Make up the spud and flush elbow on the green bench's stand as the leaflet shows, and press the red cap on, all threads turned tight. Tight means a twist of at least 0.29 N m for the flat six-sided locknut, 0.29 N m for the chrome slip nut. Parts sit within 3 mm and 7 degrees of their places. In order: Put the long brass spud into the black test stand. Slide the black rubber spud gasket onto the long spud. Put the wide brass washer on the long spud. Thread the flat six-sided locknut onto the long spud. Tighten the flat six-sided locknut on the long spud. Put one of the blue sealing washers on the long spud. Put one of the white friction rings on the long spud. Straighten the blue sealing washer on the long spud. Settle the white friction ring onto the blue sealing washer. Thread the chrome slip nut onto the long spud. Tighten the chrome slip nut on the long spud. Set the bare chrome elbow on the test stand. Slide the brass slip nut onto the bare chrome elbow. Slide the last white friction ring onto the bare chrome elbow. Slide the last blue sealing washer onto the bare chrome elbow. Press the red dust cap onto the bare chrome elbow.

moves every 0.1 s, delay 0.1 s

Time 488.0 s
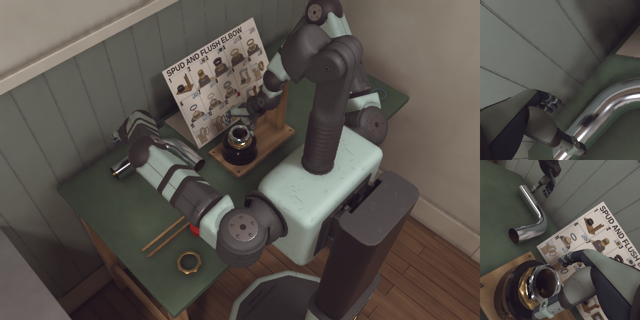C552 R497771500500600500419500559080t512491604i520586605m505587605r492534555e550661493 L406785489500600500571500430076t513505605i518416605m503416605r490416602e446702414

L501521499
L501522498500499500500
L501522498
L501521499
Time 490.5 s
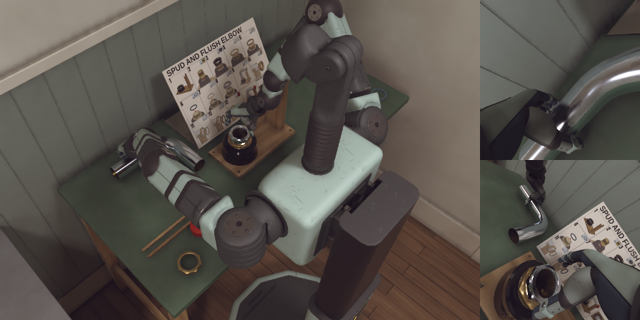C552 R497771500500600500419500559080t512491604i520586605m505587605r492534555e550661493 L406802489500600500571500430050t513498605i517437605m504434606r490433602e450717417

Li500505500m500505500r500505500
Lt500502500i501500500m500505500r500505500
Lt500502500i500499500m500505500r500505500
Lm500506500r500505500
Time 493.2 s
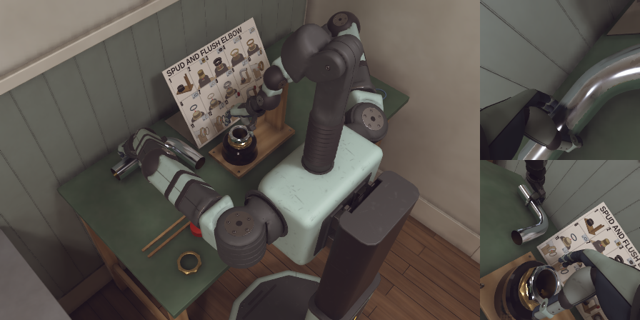C552 R497771500500600500419500559080t512491604i520586605m505587605r492534555e570689511 L406802489500600500571500430040t513496605i517443605m503443605r490442603e450717417

Rt500502501e508526505
R497494497499497502500t500504501i500497501m500496500e512519503 L501494498
R494487496497492504500t501508502i500495501m500497500e517508501 L501486498
R488476494495485506500t501501500i500498500m500499500e523501499 L500478497
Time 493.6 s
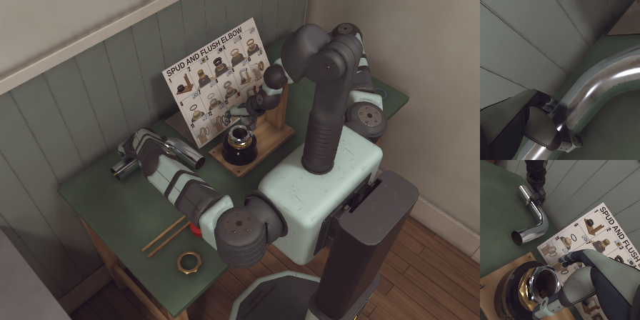C552 R496770500499600499418500558080t512493604i520586605m505586605r492534555e573696512 L406802489500600500572500430040t513496605i517443605m503443605r490443603e450716417

R482466492492478510500t500501500i500499500m500498500e524500498 L500472497
R479459492490473512500t500508502i500495501m500493500r500500498e522502498 L501465497
R477455493490471513500t500518502i499490501m500489500 L502458498501501500500
R478455493491469513500t500496499i500502500m500502500r500500501 L505459497505505497500t498473497i500518494
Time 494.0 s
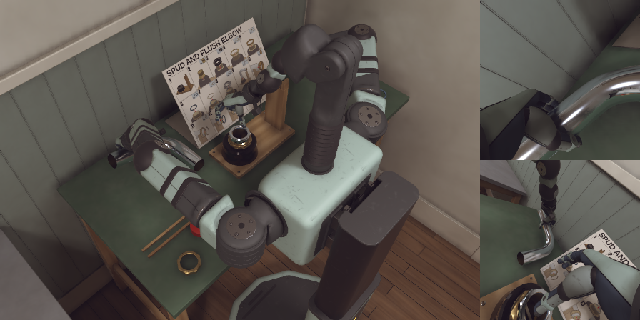C552 R489757497489598487405493531072t512497605i520582606m505582605r492534555e584696511 L406791489500600500572500430039t512494605i517442605m504444605r490445602e447706415

R479455494493469513500t500491498 L510462496510511494500e477475470
R478456495493469513500r500500501 L515465496514516492500t502473494i499527491m500514496r500501500
R478458495493469513500 L518472496517518491500
R476464495492469513500 L520476497518518490500t503473494r500501500
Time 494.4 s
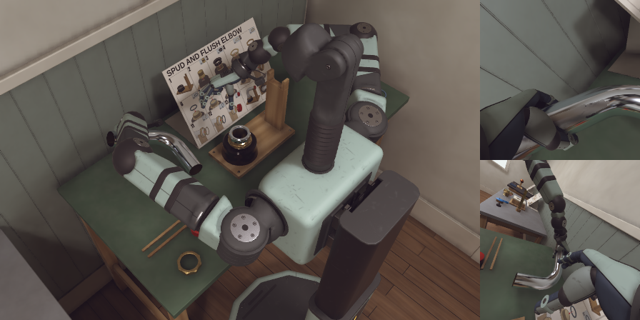C552 R479738495481593468404476487074t512496605i520583606m505583605r492534556e581694511 L410775489507599512561506421032t510490604i521442606m503447605r490449601e438694403

R472472495490469512500 L520478497518518490500t505471494i490522491m501506498r500502500
R468480494489471510500 L519479498517518490500
R467488493489474508500 L517482498516517490500t507470495i492522490m501504498
R470492493490477506500 L516483497515516490500t506473495m500505497r500503499
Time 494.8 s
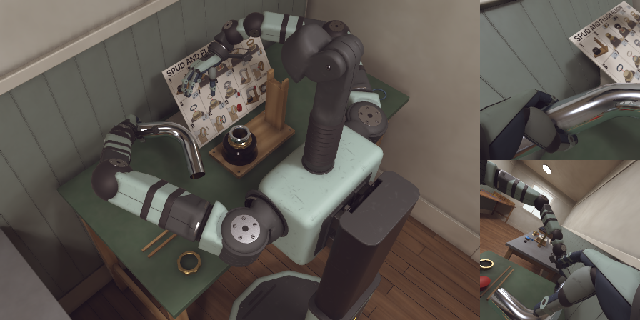C552 R465724492486582445428454449076t512495605i520584606m505584605r492534555e553693509 L420765489527590535537523410027t510488603i517446605m504452605r490450601e430696387

R476493494492482505500 L518481497516516490500
R484494495495488504500 L520479497517517490500i503521492
R495497497497494502500 L521480497518518490500
R501499498 L521480499518519490500i501522491
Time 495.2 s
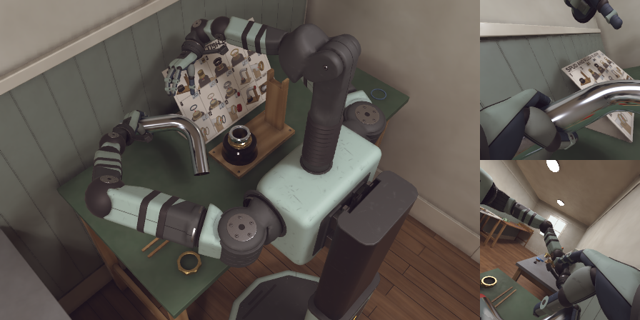C552 R456721490495576435444444439076t512495605i520584606m505584605r492534555e535696502 L427758489546577544521539410026t511488603i515446605m503453604r490452600e428702384

L521480500517518490500
L521480500517518490500
L520481499517518490500m500501500
L519483499515517490500t505472495i491520491
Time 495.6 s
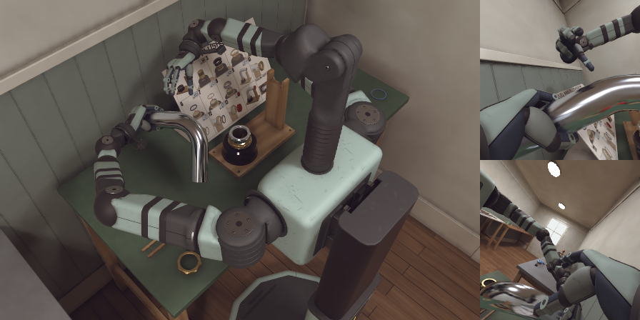C552 R455721490496575434445443439076t512495605i520584606m505584605r492534555e533697500 L436749489567557547504560420024t512489603i526449605m503455603r490450601e430715387

L516485499513514492500
L513489499509510494500
Lt507473495i500520492
hold
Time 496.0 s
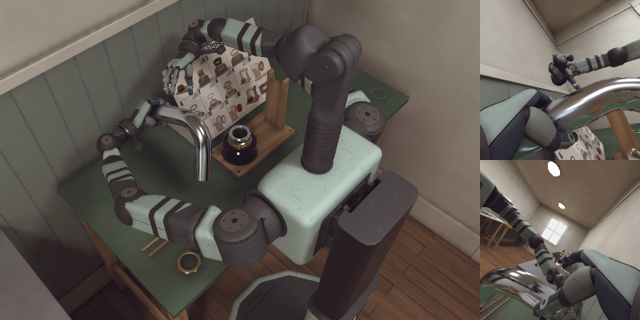C552 R455721490496575434445443439076t512495605i520584606m505584605r492534555e533697501 L443743489582540540495576435024t511488603i514448604m503454604r490451600e437728396

L501498498500500499500
L501498498i503519493r500502500
hold
Li502520492
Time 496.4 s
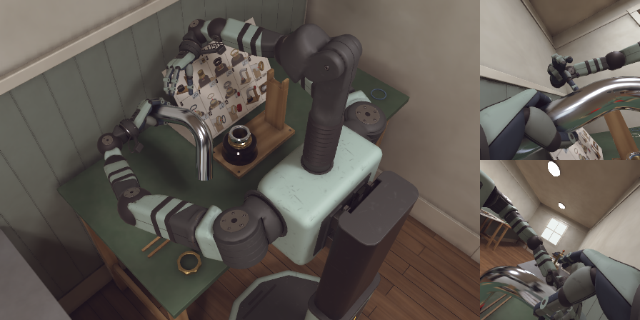C552 R455721490496575434445443439076t512495605i520584606m505584605r492534555e533697501 L443743489583539540495576435024t512488603i515448605m503454604r490452600e437729396

hold
hold
hold
hold
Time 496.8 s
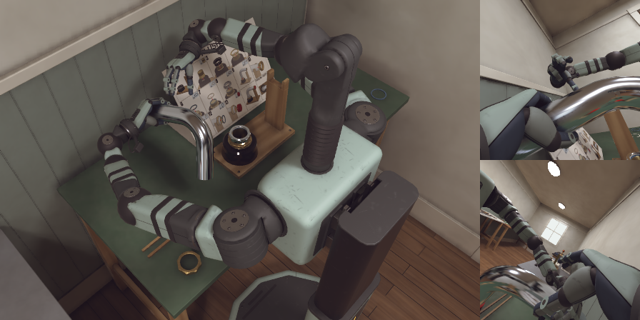C552 R455721490496575434445443439076t512495605i520584606m505584605r492534555e533697501 L443743489583539540495576435024t512488603i514448604m503454604r490452601e437728396

R503499498 L502498498
R503499497 L503498498
hold
Lt505474495r500502499
hold
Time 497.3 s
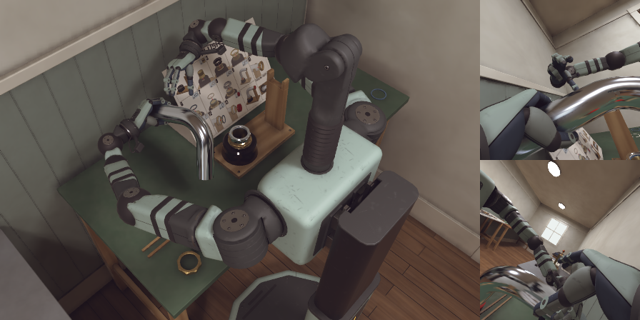C552 R456721490496575434445443439076t512495605i520584606m505584605r492534555e534697501 L444743489583539540495576435024t512488603i514448604m503454604r490453600e437728396

Rm500499500
R504502494504498501500t500501500
R507505488509496503500t500507501i500497500m500496500r500500499
R509508484512495504500t500501500i500499500m500499500r500500501 Lt504474495i503521491
R509510482514494503500t500504501i500498500m500497500r500501500
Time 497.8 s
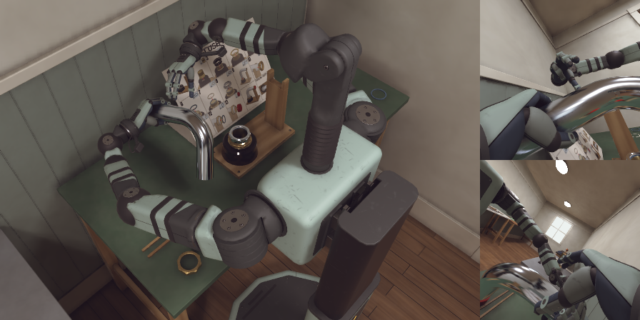C552 R457724486496582443450449430070t513499605i520582606m505581605r492534555e537693502 L444743489583539540495576435024t512488603i514448604m503454604r490453600e437728396

R507513483510496502500t500497499i500501499m500501500r500500501
R503514486504498501500
R501516490i500501500m500502500 L501498499
R501516490
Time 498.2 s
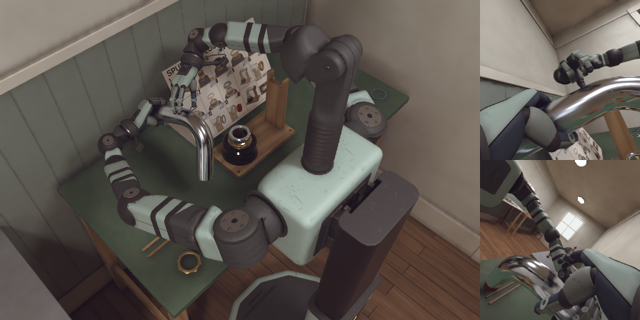C552 R459730481497587450454455423073t512496605i520583605m505582605r492534556e539691503 L444743489583539540495576435024t511488603i514448604m503454604r490453600e437728396

R501514491
R501511491
R502507494
hold
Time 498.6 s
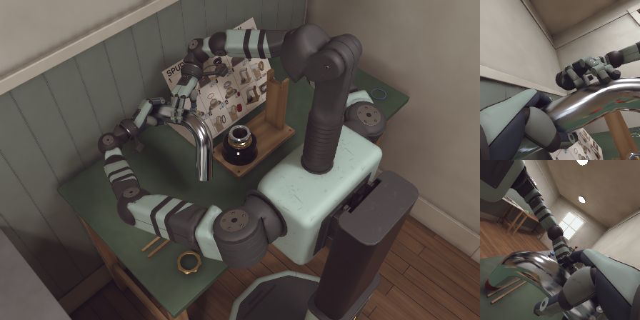C552 R458735478497587450454455424074t512496604i520582606m505583605r492534555e539693503 L444743489583540540495576435024t510489603i514449604m503454604r490453600e437728396

R501501498 Lt506473495m501500500r500501500
hold
Rt500501500m500499500
Rt500505500i500497500m500496500
Rt500506500i500496500m500495500
Rt500505500i500496500m500495500 Lt508473495i502521491m500501499
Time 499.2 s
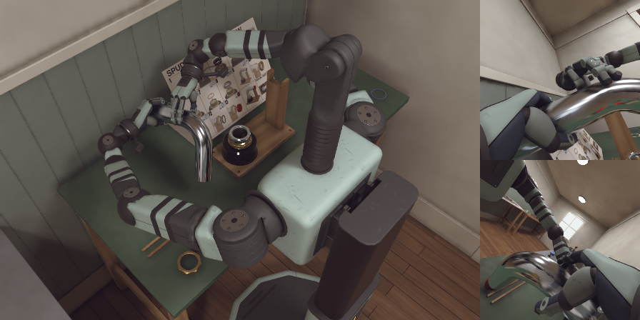C552 R458736478496587451454455424067t513500604i520580606m505579605r492534555e539693503 L444743489583540540495576436025t510489603i514449604m504454604r490452600e437728396

Rt500505500i500497500m500495500
Rt500505500i500497500m500495500
Rt500505500i500496500m500495500 Li499519492
Rt500505500m500495500
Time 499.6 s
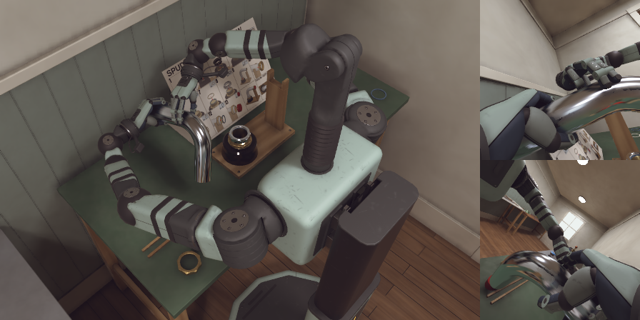C552 R458736478496587451454455423057t513505604i520576606m505574605r492534555e539693503 L444743489583540540495576436025t511489603i518449604m504454604r490452600e437728396

Rt500505500i500496500m500495500
Rt500505500i500497500m500500499
Rt500504500i500496500m500501500
Rt500504500i500496500
Rt500501500i500500499m500499500 Lt508472495m499500501
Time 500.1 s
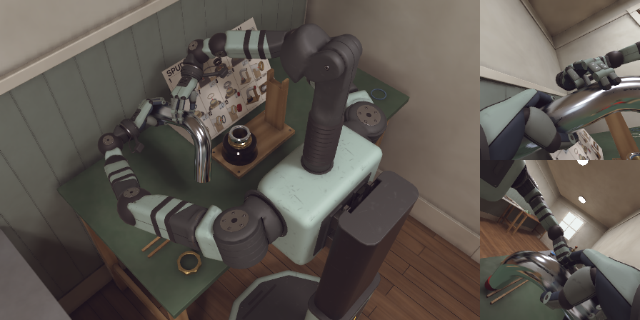C552 R458736477496587451454455423048t513511605i520572606m505573605r492534555e539693503 L444743489582540540495576436025t511489603i519449604m504454604r490452601e437728396

Rt501513498i499494499m500493499r500500499
Rt502525495i499488499m500487498r500500498 Lm500504497
Rt502530492i499484499m500485497r500500498
Rr500500498
Rt502531491i499482498m499483496r500500498
Rr500500498
R502500499t502530491r500500498
hold
Rm500483496r500500498 L502499499t506475496i498517493m500502500
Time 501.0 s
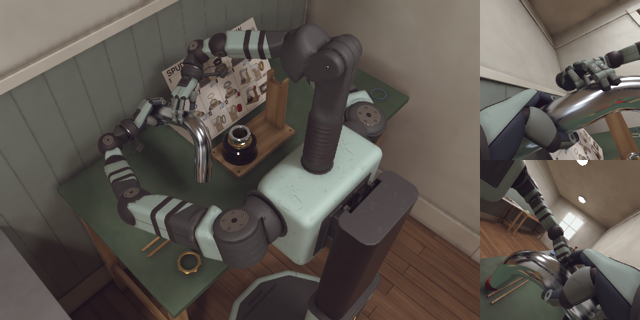C552 R458736477497587450454454424044t513514604i520571605m505571605r492534551e539693503 L444743489582540540495576436024t512489603i519449604m503456603r490452601e437728396

Lt503488499i499508497m500501500r500501500
Lt499500500i499500500m500500499r500499500
Rr500501498 L501498498t500501500i500499500m500499499
Lr500499500
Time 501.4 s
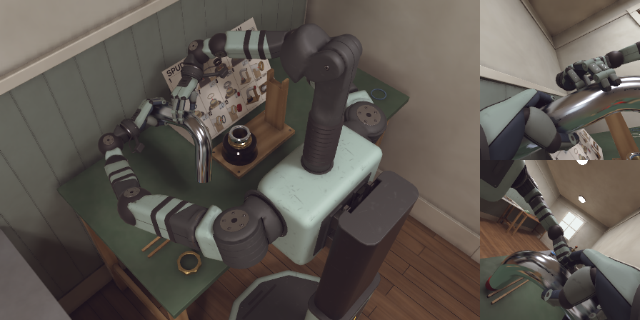C552 R458736478497587450454455424044t513514604i520571605m505570605r492534549e539693503 L444743489583539540495576435028t511492604i519447605m503455603r490450601e437728396

Li500500499m500499500r500499500
Lt502500500i500499500m500498500r500498500
Rr500501499 Lt502504500i500493500m500492500r500495500
Lt502507500i500484500m500487500r500487501
Lt502510500i499483500m501476501r500480501
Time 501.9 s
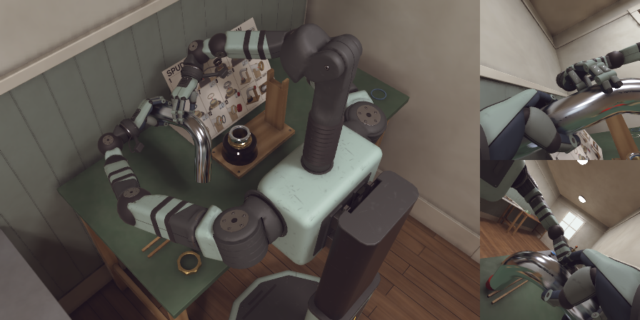C552 R458736478497587450454455424044t513513605i520570605m505570605r492536547e539693503 L444743489583539540496576435036t512495604i519443605m503449603r490446601e437728396

Lt501510501i499485501m500478502r500479501
Lt500508501i499488501m500482502r500485500
Lt499507499i499489500m500487501r500488500
Lt500505499i499492500m500491500r500492500
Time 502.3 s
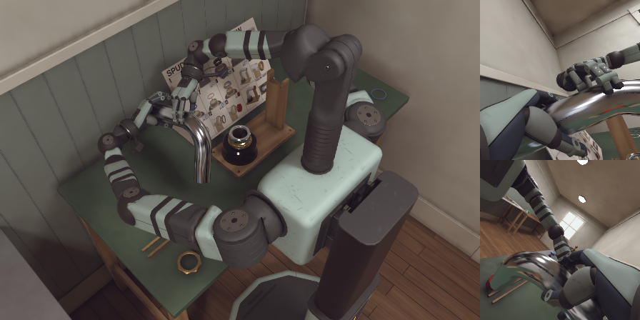C552 R458736477497587450454455424044t513513605i520570605m505570605r492536547e539693503 L444743489583539540496576435074t513508604i518421606m503422606r490421602e437728396

Lt500503499
hold
hold
Lt500499500
Lt500498501
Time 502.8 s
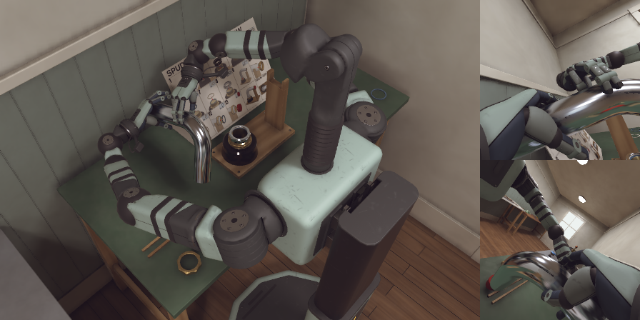C552 R458736478497587450454455424044t513513605i520570605m505570605r492536547e539693503 L444743489583539540496576435080t513510603i518416606m503417605r490417602e437728396

Lt500497501
L497496496t500497501
L489492492t500497501
L481489489t500497500
L476487486
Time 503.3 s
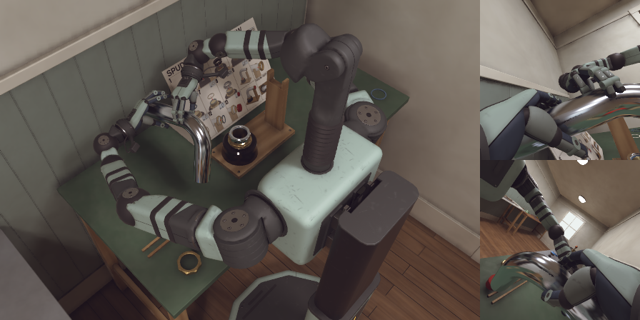C552 R458736478497587450454455424044t512513605i520570605m505570605r492536547e539693503 L440741487583539540496576435078t513507604i518416606m503417605r490417602e436728395

L478488487
L484490489
L492493493
hold
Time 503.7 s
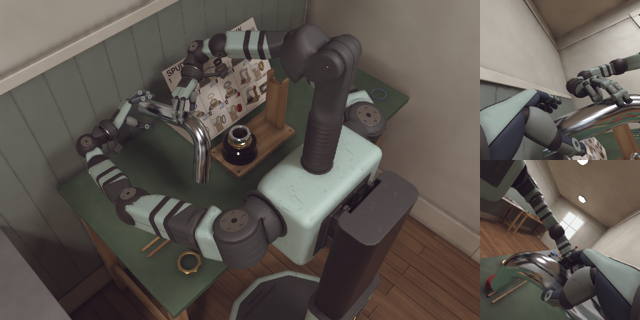C552 R458736477497587451454455423044t512513605i520570605m505570605r492536547e539693503 L431736482583539540496576435076t513505604i518416606m503417605r490417602e436727395

hold
hold
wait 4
R508498506502506498500
R515498513505512496500
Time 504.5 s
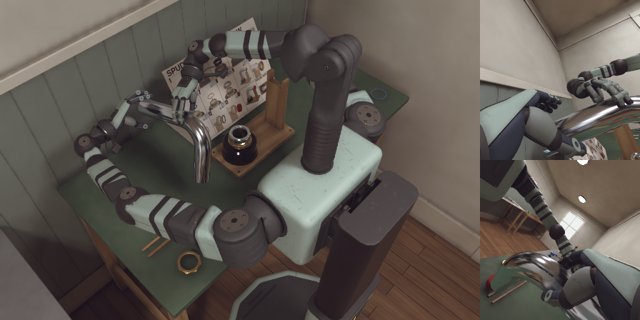C552 R458736477497587451454455423044t512513605i520570605m505570605r492536547e539693503 L430736482583539540496576435076t513505604i518416606m503417605r490417602e436727395

R523497519507517494500t503532490i498484498e533491512 L504498499
R526497522508521493500
R526496523509523492500
R524494522509523492500
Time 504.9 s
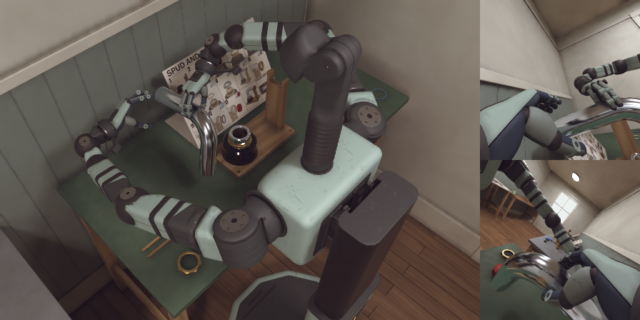C552 R468736487493592462430468436044t512513605i519570605m505570605r492536547e558688509 L431736483583539540496576435076t513505604i518416606m503417605r490417602e436727395

R521491519509523491500
R518489515509522491500
R515486513508522492500
R513484512508523492500
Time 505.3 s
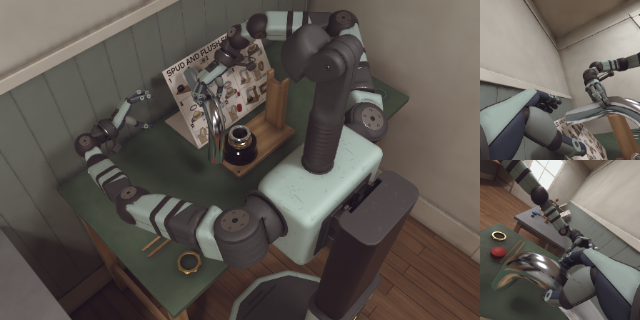C552 R476734495494597475411484458044t512513605i519570605m505570605r492536547e568683509 L431736483583539540496576435076t513505604i518416606m503417605r490417602e436727395

R512482510508523491500
R511481508509523491500
R510481507509523491500
R510482507508523492500e494482491
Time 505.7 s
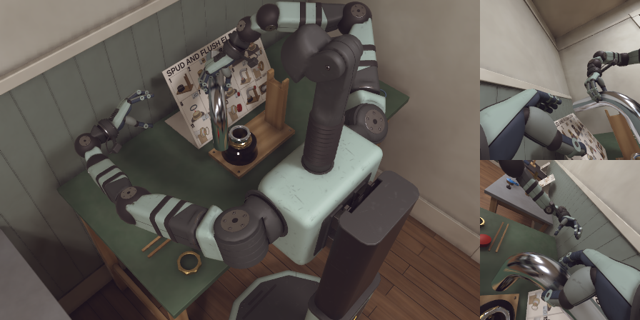C552 R481727501500599488400499491044t512513605i519570605m505570605r492536547e574674506 L431736483583539540496576435076t513505604i518416606m503417605r490417602e436727395

R512485507508523493500e494484491
R516489506509523494500
R521494506509524496500
R525499504509524498500
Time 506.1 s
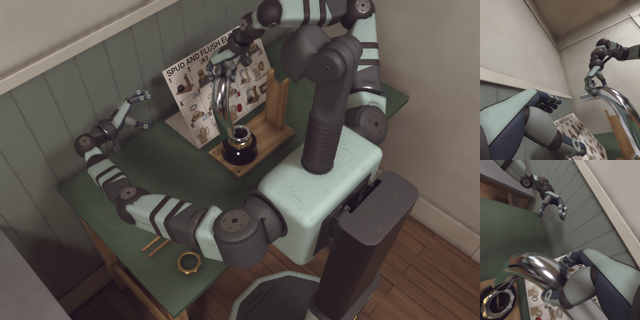C552 R488721505510600500405509531044t513513604i519570605m505570605r492536547e574665501 L431736483583539540496576435076t513505604i518416606m503417605r490417602e436727396

R529505504509523499500e506487491
R531509503510523500500e506483488
R527509502508519501500e503483487
R520506500506514501500e500489491
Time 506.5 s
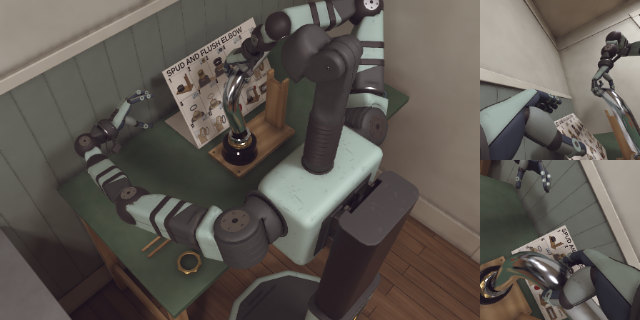C552 R499724507511599509420504559044t513513605i519570605m505570605r492536547e576660497 L431736482583539540496576435076t513505604i518416606m503417605r490417602e436727396

R510502499503507501500e498496496
R503500499e498499499
hold
hold
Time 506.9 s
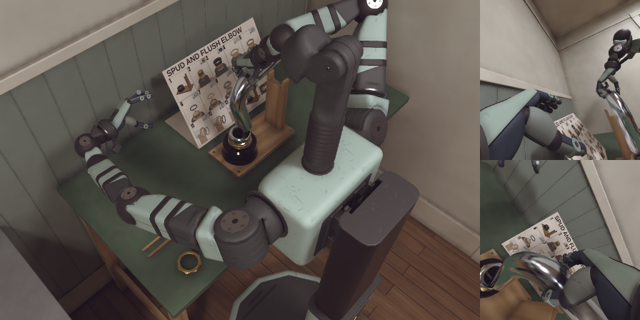C552 R504726508511599513428499569044t513513605i519570605m505570605r492536547e577657495 L431736482583539540496576435076t513505604i518416606m503417605r490417602e436727396

hold
hold
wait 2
R500498499
hold
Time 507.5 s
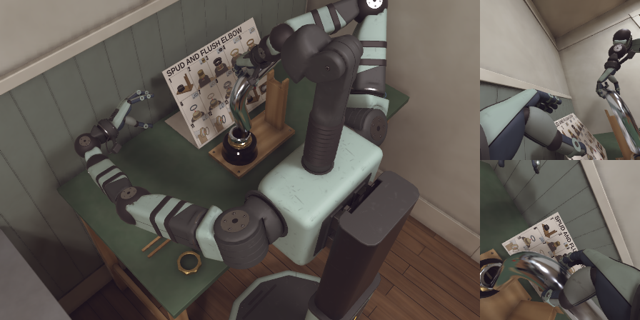C552 R504726508511599513428499569044t513513605i519570605m505570605r492536547e577657495 L431736482583539540496576435076t513505604i518416606m503417605r490417602e436727396

hold
hold
R502499498499499503500
R503499497498498505500
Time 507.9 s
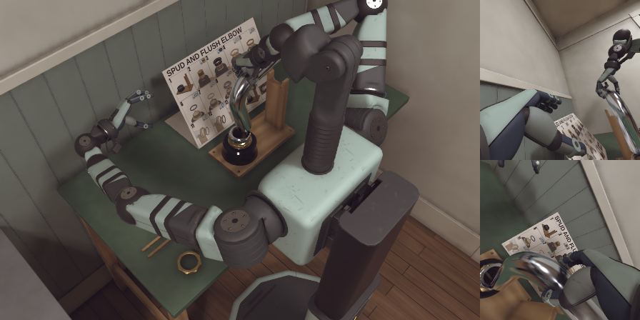C552 R504726508511599513428499569044t513513605i519570605m505570605r492536547e577657495 L431736482583539540496576435076t513505604i518416606m503417605r490417602e436727396

R504499497498498506500
R503499497498498505500
R502498498499498503500
hold
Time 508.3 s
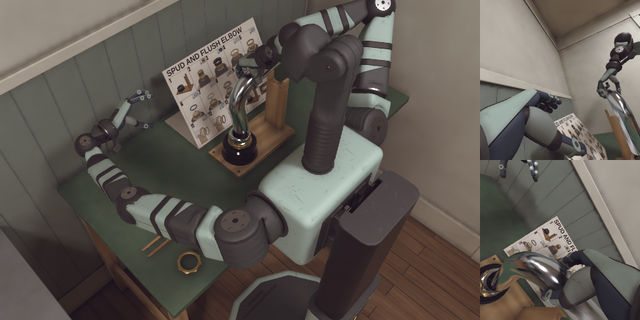C552 R504726507503599510426496567044t513513605i519570605m505570605r492536547e583661497 L431736483583539540496576435076t513505604i518416606m503417605r490417602e436727396

hold
hold
hold
Rt501532490i500483498
hold
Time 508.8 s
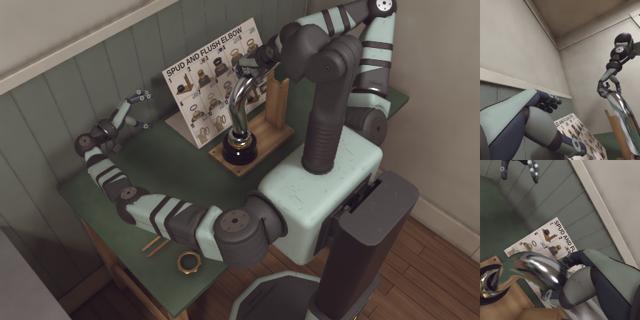C552 R504726507503599510425495566044t513513605i519570605m505570605r492536547e584661497 L431736482583539540496576435076t513505604i518416606m503417605r490417602e436727396

hold
R501503499
R501507499499500500500
R501508498
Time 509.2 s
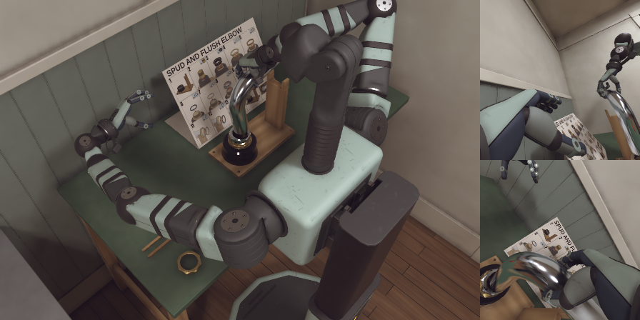C552 R505728507503599510425496566044t512513604i521570605m505570605r492536547e584662498 L431736482583539540496576435076t513505604i518416606m503417605r490417602e436727396

R500505497
R498502496
R497500495500500501500
R500499497499500502500t504532490i498484498
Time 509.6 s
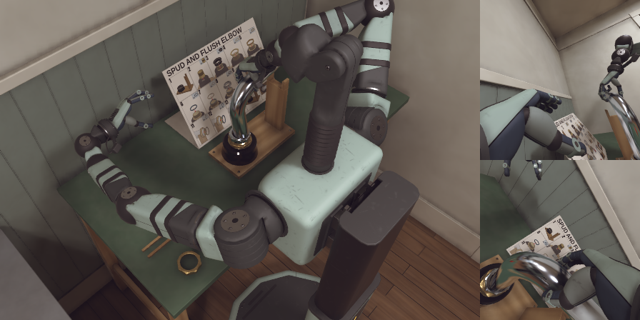C552 R504730507503600509425496566044t511513604i521570605m505570605r492536547e583662498 L431736483583539540496576435076t513505604i518416606m503417605r490417602e436727396

R503500500498500502500
R505501502498500502500
R505501503497500503500
R504500503497500503500
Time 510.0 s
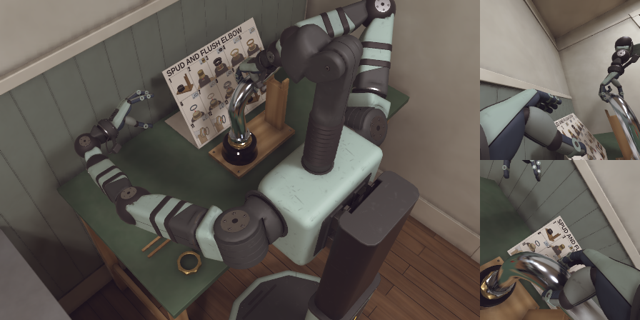C552 R505731507500600506426495567044t512513605i520570605m505570605r492536547e586665499 L431736483583539540496576435076t513505604i518416606m503417605r490417602e436727396

R504500503498500502500
R505501502498500502500
R505501502497500503500
R505500503497500503500
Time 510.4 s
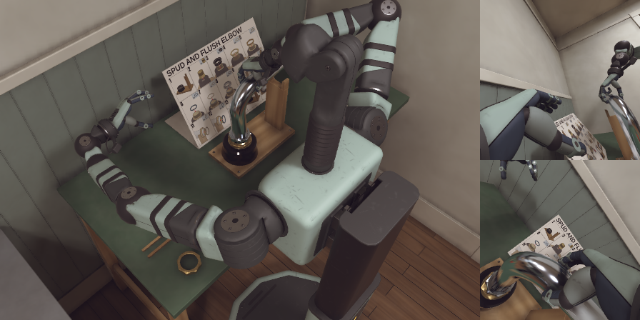C552 R506732509497600503426495567044t512513605i520570605m505570605r492536547e590668500 L431736483583539540496576435076t513505604i518416606m503417605r490417602e436727396

R505500503498500502500
R504500502498500502500
R504500502498500503500
R504501502498500503500
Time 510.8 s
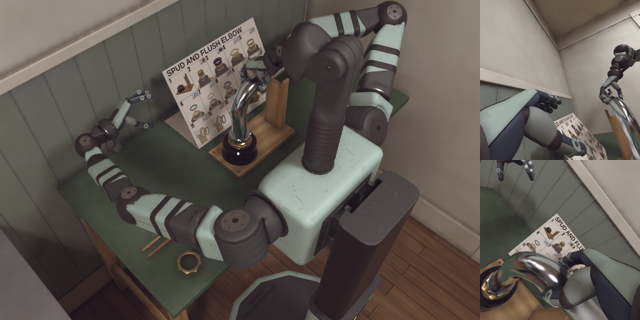C552 R508733510492600499426495567044t512513605i520570605m505570605r492536547e596673501 L431736483583539540496576435076t513505604i518416606m503417605r490417602e436727396

R504502502498500502500
R503505501
R502507500
R501504499
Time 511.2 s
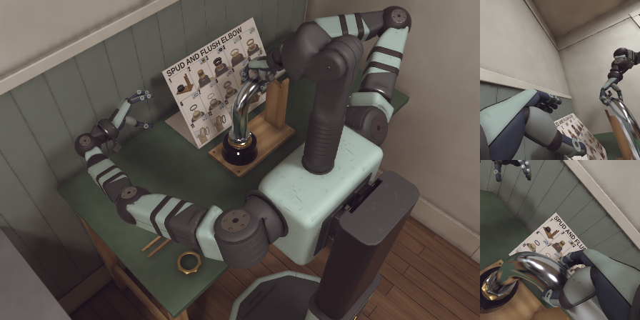C552 R509735512490599497426495567044t512513605i520570605m505570605r492536547e598676502 L431736483583539540496576435076t513505604i518416606m503417605r490417602e436727396

hold
hold
hold
hold
R500505498
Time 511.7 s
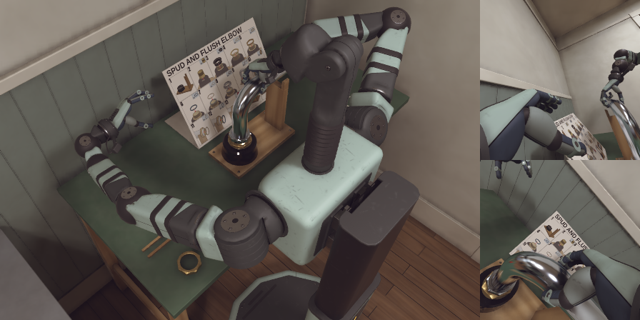C552 R509737512490599497426495567044t512513605i520570605m505570605r492536547e598677502 L431736483583539540496576435076t513505604i518416606m503417605r490417602e436727396

R500512498499500499500
R501513498
R501511499
R501510498
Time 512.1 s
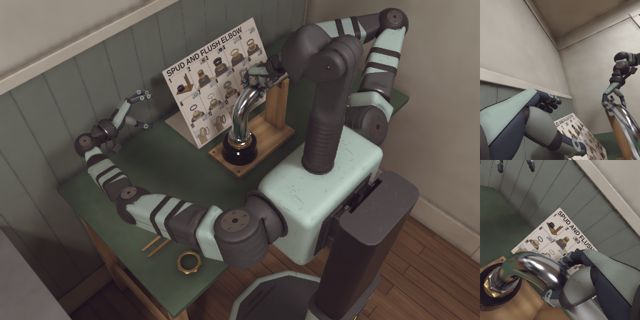C552 R509742512491600496426496567044t513513605i520570605m505570605r492536547e597678503 L431736483583539540496576435076t513505604i518416606m503417605r490417602e436727396

R501508498
R501504498
hold
hold
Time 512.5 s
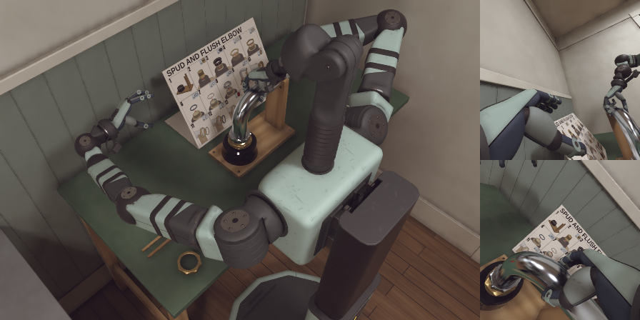C552 R509745512491599496426496567044t513513605i520570605m505570605r492536547e597680504 L431736483583539540496576435076t513505604i518416606m503417605r490417602e436727396

R501499498
R501501498
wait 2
L501499498
hold
R500501499t502525494i499487499m500488498
Rt501509499i500496500m500496500
Rt500499500i500501500m500501500
